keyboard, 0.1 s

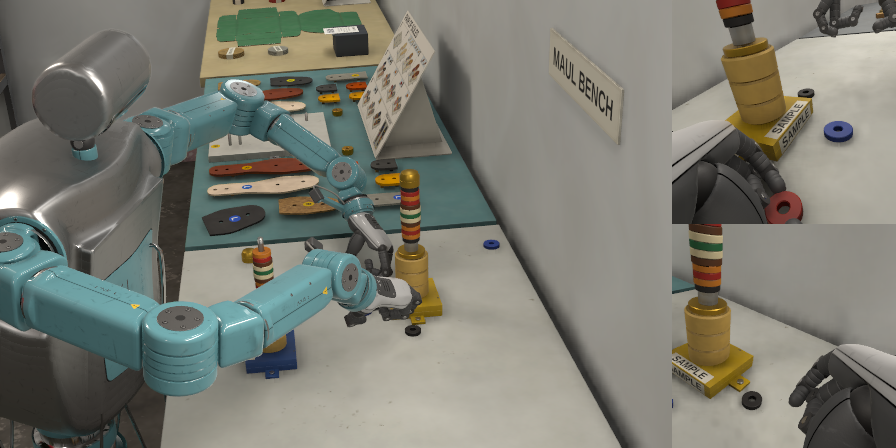R 28 828 1368, -13 87 48, 96 0 27, 32, tips 16 14 108, 16 79 108, 6 43 74. L 2 905 1622, -28 87 -41, -80 2 59, 15, tips 17 -24 107, 18 -65 108, 7 -43 74. Base. Camera 902, -2 43 90, 100 5 0

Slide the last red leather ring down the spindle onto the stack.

R> d14 f9 w14 q1 L> r1 x3 thumb 0 3 -1 index 0 -3 -1
